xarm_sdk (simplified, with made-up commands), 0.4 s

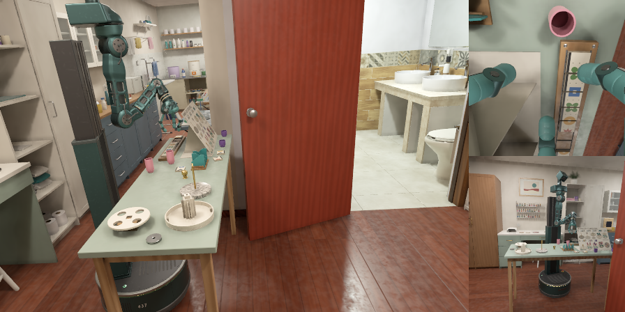R 294 80 194, -1 5 -100, -73 68 4, 68, tips 0 -42 152, 36 21 152, -36 21 152. Base. Camera 295 -1593 601, 18 92 -34, 97 -22 -7
arm.set_servo_cartesian([293.6, 79.9, 193.7, 177.7, 1.8, -132.9])
arm.set_gripper_position(389)
arm.move_thumb(0.0, -42.3, 152.2)
arm.move_index(36.5, 21.1, 152.5)
arm.move_middle(-36.4, 21.0, 152.4)
base.move(0.0, 0.0, 0.0)

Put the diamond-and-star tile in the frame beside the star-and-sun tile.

arm.set_servo_cartesian([355.5, -1.4, 182.8, 176.3, -1.4, -120.4])
arm.set_gripper_position(386)
arm.move_thumb(0.0, -43.1, 152.2)
arm.move_index(36.4, 21.5, 152.4)
arm.move_middle(-36.1, 21.1, 152.4)
base.move(-0.1, 0.0, 0.0)
